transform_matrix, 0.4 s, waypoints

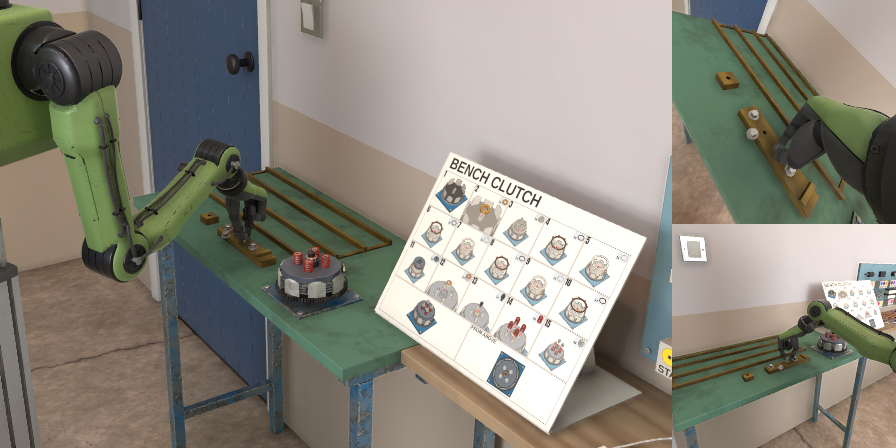R 500 -130 36, -1 0 -100, 100 9 -1, 0, tips 15 36 124, 16 59 125, 7 44 66, -10 41 58. Base. Camera -916 -1302 844, 76 51 -40, 56 -83 1
matrix: -0.087 0.996 -0.006 0.500 0.996 0.087 -0.001 -0.130 -0.001 -0.006 -1.000 0.036; gripper: 0.000; thumb: 0.015 0.036 0.124; index: 0.016 0.059 0.125; middle: 0.007 0.044 0.066; ring: -0.010 0.041 0.058
base: 0.000 0.000 0.000

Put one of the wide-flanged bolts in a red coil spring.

matrix: -0.070 0.998 -0.004 0.498 0.998 0.070 0.000 -0.136 0.000 -0.004 -1.000 0.094; thumb: 0.016 0.046 0.121; index: 0.018 0.049 0.122; middle: 0.007 0.045 0.063; ring: -0.010 0.043 0.056
